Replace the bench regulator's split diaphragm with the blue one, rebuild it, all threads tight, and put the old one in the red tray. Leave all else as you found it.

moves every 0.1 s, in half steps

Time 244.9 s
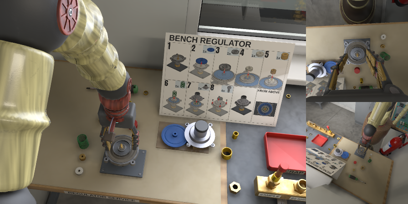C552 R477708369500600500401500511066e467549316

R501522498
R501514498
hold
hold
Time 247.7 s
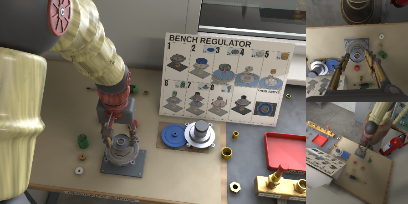C552 R477702369500600500401500511054e466546312

R468488497
R449504498
R427520499
R408528500
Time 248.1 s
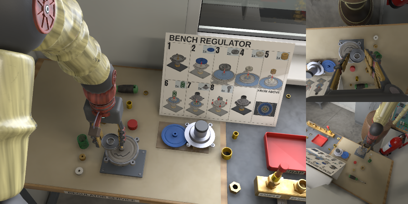C552 R467703369501600500401501511054e462546312

R395534498
R389536498
R387534498
R389536498
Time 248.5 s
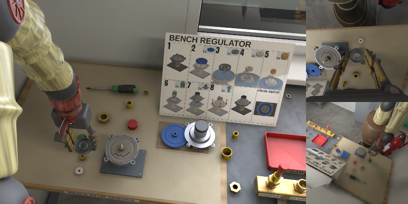C552 R445710369502600500401502511054e451550318

R397540497
R410546498
R434554501
R460562497
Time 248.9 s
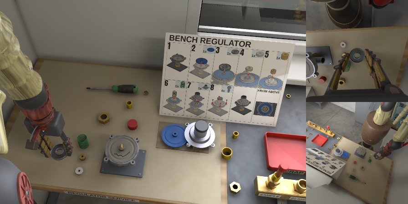C552 R426720369501600500401501511054e440557325

R482560497
R494552500
R501538498
R502524499
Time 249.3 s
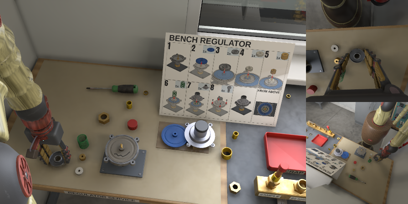C552 R424732369500600500401500511054e436565332

R501510498
hold
hold
R501500498500500500512
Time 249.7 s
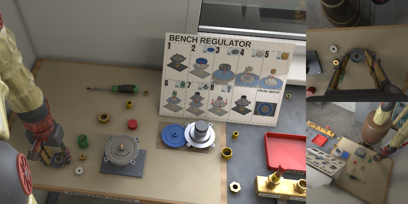C552 R424733369500600500401500511054e436566333

R501498498
hold
hold
hold
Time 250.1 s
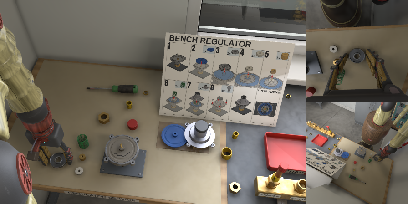C552 R424733369500600500401500511066e436566333

hold
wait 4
R504496499
hold
hold
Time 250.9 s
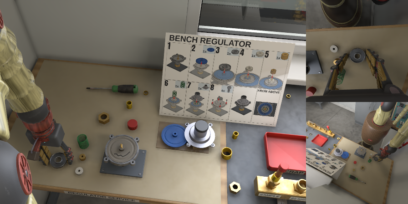C552 R424733369500600500401500511066e436566333

hold
R501476498
R501454498
R499430498
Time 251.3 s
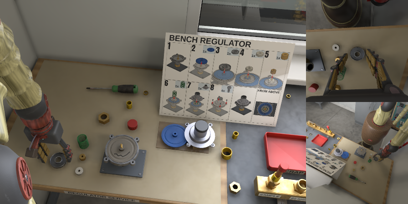C552 R424728369500600500401500511066e437563330

R503422497500500500464
R512426499
R525440499
R546456499
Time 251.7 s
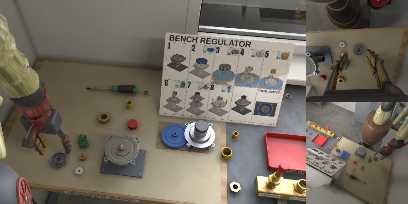C552 R427714369500600501401500511063e441554321

R567466501
R589472499
R604470498
R612468498
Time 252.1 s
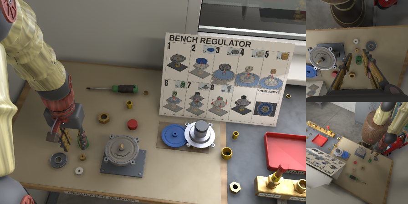C552 R445708369499600500401499511031e451549317

R612468498
R608470497
R599472498
R587474497
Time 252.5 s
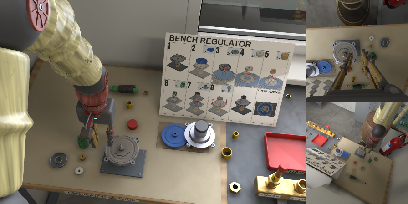C552 R466703369499600500401499511030e461546312

R573480499
R556488498
R541498498
R523506499
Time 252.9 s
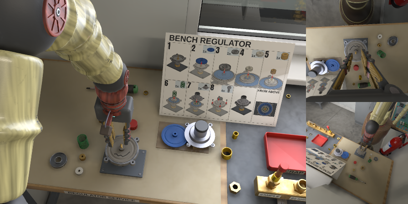C552 R477701369499600500401499511030e466545311

R510510499
hold
hold
R501498498
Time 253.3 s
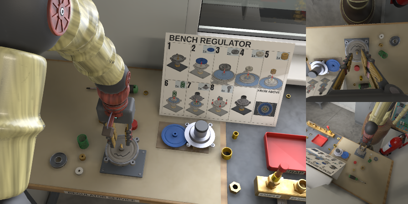C552 R477703369500600500401500511030e466546312

hold
hold
hold
R501510498
R501524498
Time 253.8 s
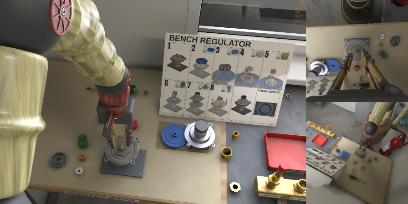C552 R477704369500600500401500511031e466546313

R501534496
R501534498500502500500
R501526498
R501516498
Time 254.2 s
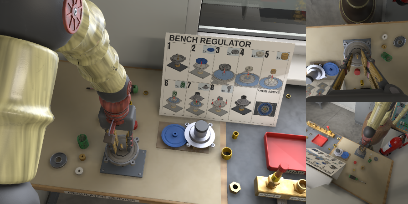C552 R477711369500600500401500512030e467550318

hold
hold
hold
R499498498500500500479
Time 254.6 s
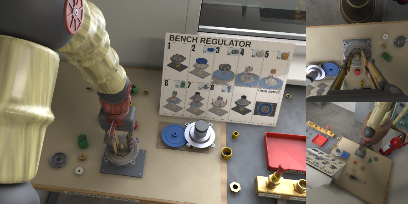C552 R477712369500600500401500512030e468551319

hold
R501500498
hold
R501498498
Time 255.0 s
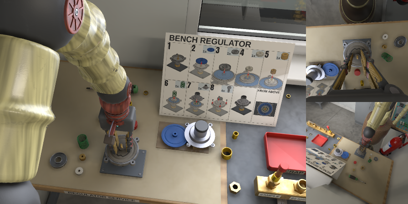C552 R477712369500600500401500512024e468551319

hold
hold
hold
hold
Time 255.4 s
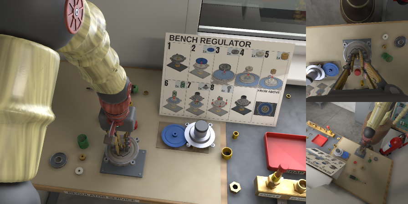C552 R477712369500600500401500512015e468551319

hold
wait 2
R499476498
R499456498
R502438499
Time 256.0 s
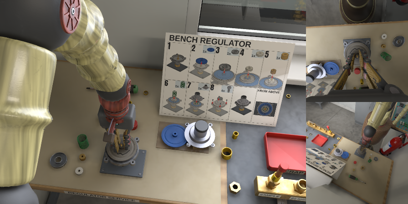C552 R477708369500600500401500512015e467549316

R505434496
R516444499500502500500
R531464499500504500500
R552486501500508500500
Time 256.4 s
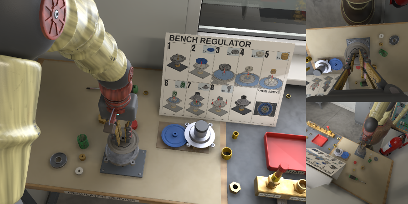C552 R480698369500600500401500513015e467544309

R570498504500512500500
R590508502498516501500
R605510502500518500500
R613510502499520498500
